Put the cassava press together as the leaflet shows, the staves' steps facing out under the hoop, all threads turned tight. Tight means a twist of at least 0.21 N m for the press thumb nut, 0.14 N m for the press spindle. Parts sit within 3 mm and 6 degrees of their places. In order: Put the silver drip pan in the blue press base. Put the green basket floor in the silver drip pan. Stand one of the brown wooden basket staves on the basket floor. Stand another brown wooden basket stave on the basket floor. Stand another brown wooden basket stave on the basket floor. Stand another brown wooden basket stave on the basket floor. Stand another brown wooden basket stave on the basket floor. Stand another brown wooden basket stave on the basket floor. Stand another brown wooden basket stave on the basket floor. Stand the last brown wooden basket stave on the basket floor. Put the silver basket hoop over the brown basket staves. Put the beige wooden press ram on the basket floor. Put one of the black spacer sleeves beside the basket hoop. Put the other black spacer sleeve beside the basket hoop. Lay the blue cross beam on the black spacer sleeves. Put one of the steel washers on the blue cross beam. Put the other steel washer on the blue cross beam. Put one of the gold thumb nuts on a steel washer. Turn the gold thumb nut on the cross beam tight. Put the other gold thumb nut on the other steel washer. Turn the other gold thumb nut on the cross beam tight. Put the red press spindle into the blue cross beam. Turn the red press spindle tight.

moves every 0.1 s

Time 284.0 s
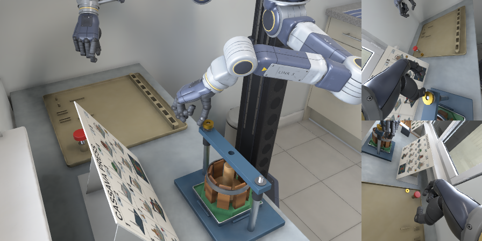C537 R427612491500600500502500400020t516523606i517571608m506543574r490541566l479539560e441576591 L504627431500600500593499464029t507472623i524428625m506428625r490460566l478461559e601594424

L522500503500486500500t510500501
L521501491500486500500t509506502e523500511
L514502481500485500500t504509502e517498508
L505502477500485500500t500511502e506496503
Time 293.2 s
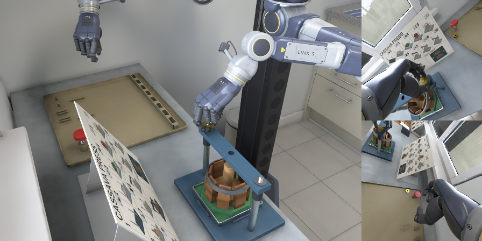C537 R427612491500600500502500400020t516523606i517571608m506543574r490541566l479539560e441576590 L514628424500600499590500544017t521470624i524435626m504441624r490457556l478458551e616587431

L499499502500506500500
L499499502500510500500e501499501
L499499502500513500500t490468485i497521492m502510496
L499499502500513500500
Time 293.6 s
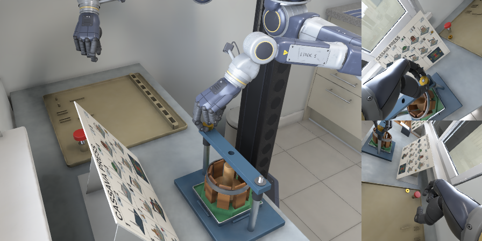C537 R427612491500600500502500400020t516523606i517571608m506543574r490541566l479539560e441576591 L514628424500600500595500533018t519471624i525435626m505440624r490457556l478458551e617587432

L499499503500509500500
hold
Lt491467486m500509496
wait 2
L500499501500500500500
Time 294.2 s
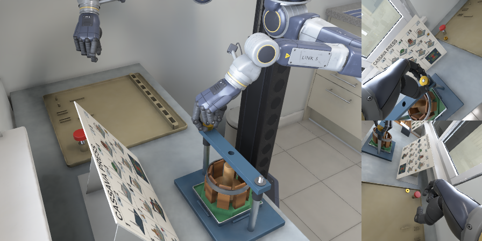C537 R427612491500600500502500400020t516523606i517571608m506543574r490541566l479539560e441576591 L514628424499600500596501526018t516471624i526436625m505440624r490457556l478458551e617588432

hold
hold
hold
Lt516479491i494521493m500513494
